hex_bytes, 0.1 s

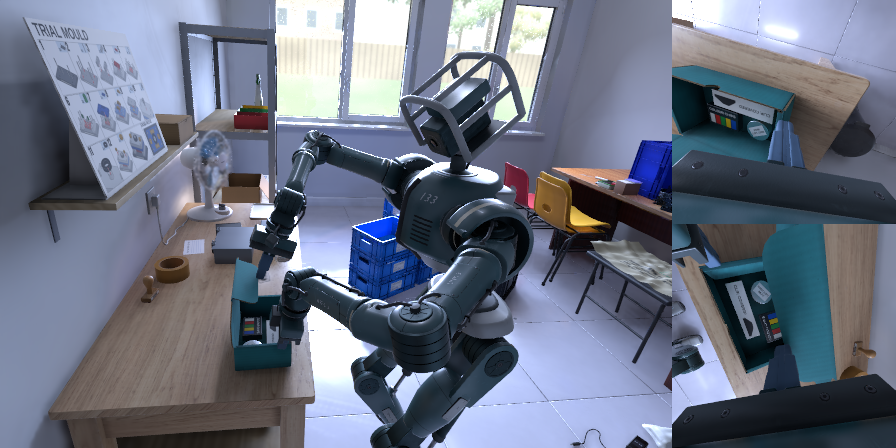R -167 516 880, -34 94 -6, -93 -34 -16, 0. L -93 622 742, -22 95 23, 12 26 -96, 0. Base. Camera 703, 2 38 92, 100 -6 0

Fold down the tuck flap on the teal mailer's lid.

8067F77E1800800800FFF800800800800800800FFF800800800
